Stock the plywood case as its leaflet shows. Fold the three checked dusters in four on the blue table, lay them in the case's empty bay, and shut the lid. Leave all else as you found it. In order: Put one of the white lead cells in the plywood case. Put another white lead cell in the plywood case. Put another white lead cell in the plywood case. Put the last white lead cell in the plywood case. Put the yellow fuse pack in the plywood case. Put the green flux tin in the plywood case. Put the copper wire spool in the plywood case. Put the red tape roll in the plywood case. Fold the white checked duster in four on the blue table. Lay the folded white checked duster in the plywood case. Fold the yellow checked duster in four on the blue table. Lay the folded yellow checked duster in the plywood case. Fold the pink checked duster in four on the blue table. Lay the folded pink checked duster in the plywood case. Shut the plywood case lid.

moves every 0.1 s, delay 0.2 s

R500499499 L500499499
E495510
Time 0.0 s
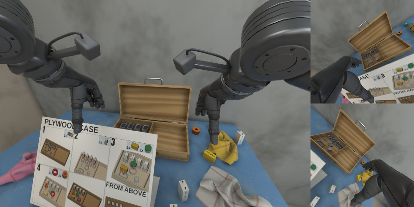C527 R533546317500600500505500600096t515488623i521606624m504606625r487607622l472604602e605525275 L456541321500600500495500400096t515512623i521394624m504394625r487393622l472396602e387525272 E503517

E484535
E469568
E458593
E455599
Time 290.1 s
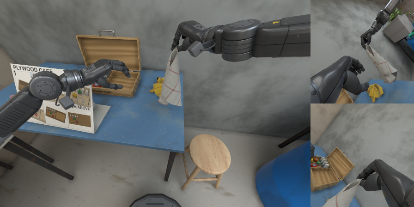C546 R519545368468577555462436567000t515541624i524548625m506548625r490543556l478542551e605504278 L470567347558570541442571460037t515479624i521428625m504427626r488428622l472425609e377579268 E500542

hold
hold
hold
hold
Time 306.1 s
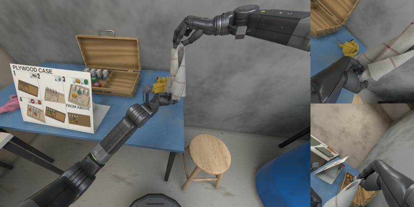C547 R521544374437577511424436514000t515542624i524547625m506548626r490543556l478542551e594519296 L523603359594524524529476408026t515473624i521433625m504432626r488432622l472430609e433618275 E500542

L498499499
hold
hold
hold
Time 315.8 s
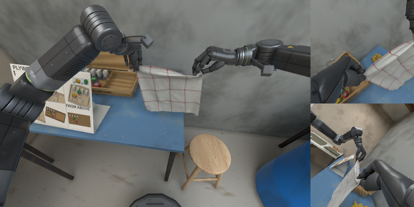C547 R540563356437577511424436513000t515542624i524548625m506548626r490543556l478542551e617529281 L482563363505598517475518405000t515455624i525448626m503454625r488453621l472451609e409557304 E500542

hold
hold
hold
R500507494 L499503494499500500500
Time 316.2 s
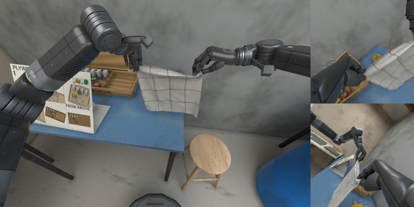C547 R540563356437577511424436513000t515542624i524548625m506548626r490543556l478542551e617529281 L482563363505598517475518405000t515455624i525448626m503454625r488453621l472451609e409557304 E500542

R500514489 L498507490498501501500
R500520485 L498510487497501501500
R500518485 L498510487497501501500
R501519486 L498510487497501501500m502507496
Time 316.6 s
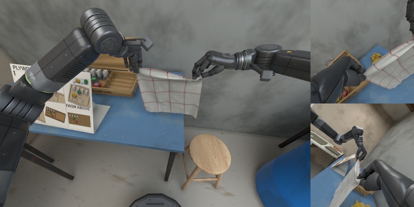C547 R540567353437577510424436513000t515542624i524548625m506548626r490543556l478542551e618530279 L482565361504599515474516405000t515454624i525448626m503454625r488453621l472451609e408557304 E500542

R500519486 L497510487497501501500
R500519486 L497509487497501501500
R500518484 L496509487497501501500
R500516483 L496509485497502501500
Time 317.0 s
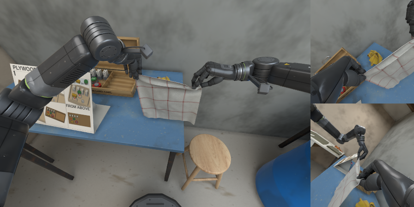C547 R540575348437577511425436513000t515542624i524548625m506548626r490543556l478542551e622534277 L482569356503599511472512405000t515454624i525448626m504453625r488453621l472451609e407559303 E500542

R499514481e510511489 L496509483496502501500
R498512480 L496508481496502502500e493500496
R498511479 L495508480495501502500
R498509478 L495507479495501502500
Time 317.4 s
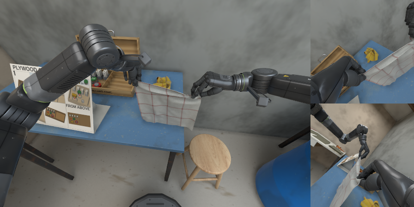C547 R539581342437577511425436514000t515542624i524548625m506548626r490543556l478542551e625538273 L481573349502600506470507405000t515454624i525448626m504453625r488453621l472451609e405561302 E500542

R498509476 L495508478495502501500
R497508477 L495507478495502502500
R497508477 L494507478495502502500
R498508476 L495507478
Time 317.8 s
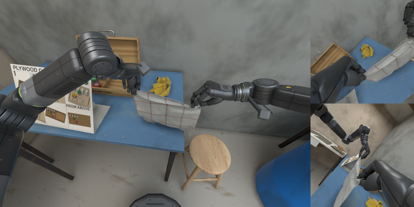C546 R538586333437577511425436514000t515542624i524548625m506548626r490543556l478542551e628541268 L480577341500600500468500405000t515454624i525448626m504453625r488453621l472451609e402562300 E500542

R498507476 L495507478498501501500
R498507476 L495507477
R497507477e507510484 L494506476499500500500
R497506476 L494506476
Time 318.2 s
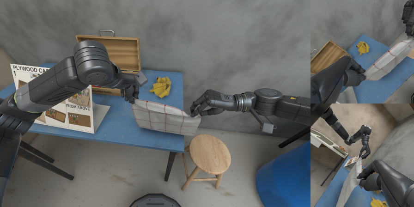C546 R537589324437577511425436514000t515542624i524549625m506548626r490543556l478542551e631543263 L479581333498600496466496406000t515454624i525448626m504453625r488453621l472451609e400564299 E500542

R497506476 L494506477
R498506476 L495506477
R498506478 L495505478
R499504485 L496503485
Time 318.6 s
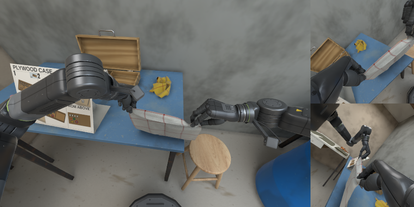C547 R536592315437577511425436513000t515542624i524549625m506548626r490543556l478542551e633546257 L477583323499600495466495406000t515454624i525448626m504453625r488453621l472451609e397566297 E500542

hold
R500500499i494485493
hold
hold
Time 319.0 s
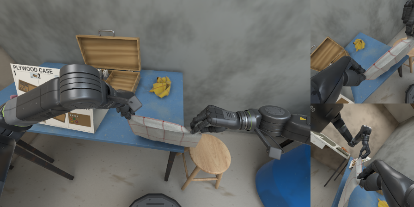C546 R535593311437577511425436514000t515542624i525549625m506548626r490543556l478542551e635548253 L477585319499600495466495406000t515454624i525448626m504453625r488453621l472451609e396567296 E500542

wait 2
R501495506 L499494505
R502491512 L499490510
R503488516 L500488514
R503488515 L500488514
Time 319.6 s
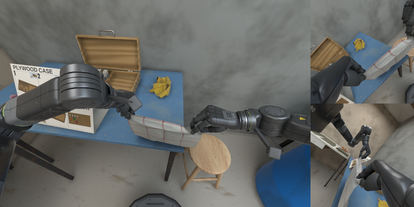C546 R535593311437577511425436514000t516542624i526549625m506548626r490543556l478542551e635547253 L477585319499600495466495406000t515454624i525448626m504453625r488453621l472451609e396567296 E500542

R503488515 L500487515
R502487515 L500486514
R502488516 L500487514
R503488516 L500487514
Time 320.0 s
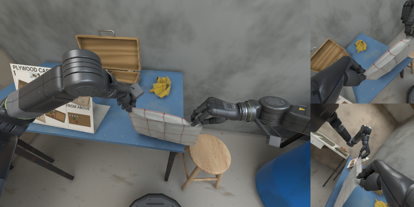C547 R536589317437577510424436513000t516542624i526549625m506548626r490543556l478542551e634546256 L478580324499600495466495406000t515454624i525448626m504453625r488453621l472451609e398564297 E500542

R503489516 L500489514
R503490516 L500490514
R503491517 L500491515e503492503
R503493517 L500492515
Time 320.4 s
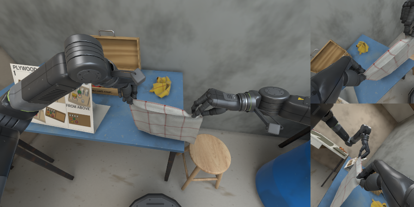C547 R537585323437577510425436513000t516542624i526549625m506548626r490543556l478542551e632544260 L478576330499600495466495406000t515454624i525448626m504453625r488453621l472451609e400562299 E500542

R503494517 L500493515
R503495518 L500493516
R503494518 L500494516
R503495518 L500494516
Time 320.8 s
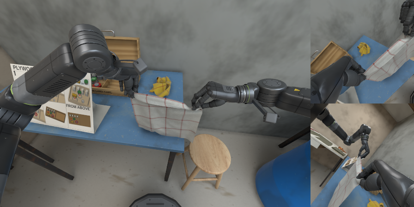C547 R538582330437577510425436513000t516542624i526549625m506548626r490543556l478542551e630542264 L479574336499600495466495406000t515454624i525448626m504453625r488453621l472451609e402560301 E500542

R503496517 L500495515
R503497516 L499496514
R502499513 L499499511
R502502509 L499502508
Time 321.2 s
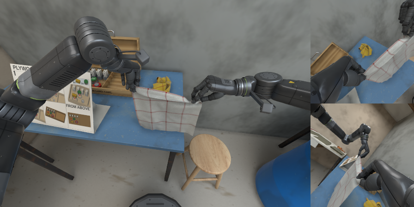C547 R539581337437577510425436513000t516542624i526549625m506548626r490543556l478542551e628542269 L480572342499600495466495406000t515454624i525448626m504453625r488453621l472451609e404559302 E500542

R501507503 L498506503
R500509497e499501502 L497509497
R499510492 L496510491
R499509488 L496509487
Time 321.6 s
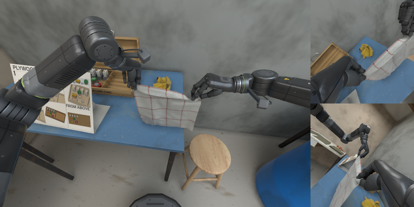C547 R539582341437577510425436513000t516542624i526549625m506548626r490543556l478542551e626542272 L481574345499600495466495406000t515454624i525448626m504453625r488453621l472451609e405559302 E500542

R499509485 L496508485
R499508483 L496508484
R499508483 L496507483
R498507483 L495507482
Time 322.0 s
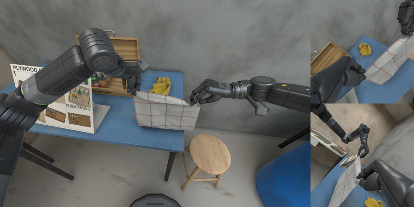C546 R539586337437577511425436513000t516542624i526549625m506548626r490543556l478542551e627543270 L480578341499600495466495406000t515454624i525448626m504453625r488453621l472451609e403562301 E500542

R498507483 L495506482
R498507482 L495506482
R498507482 L496505483
R498506482 L496506482
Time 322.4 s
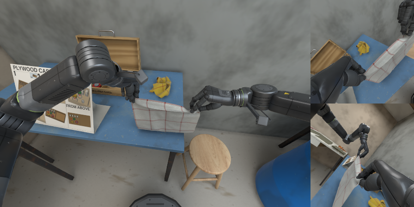C546 R538590331437577511425436513000t516542624i526549625m506548626r490543556l478542551e629545266 L479581335499600495466495406000t515454624i525448626m504453625r488453621l472451609e400565299 E500542

R498506482 L496506482
R499506484 L495505483
R499503489 L496503489
R500501495
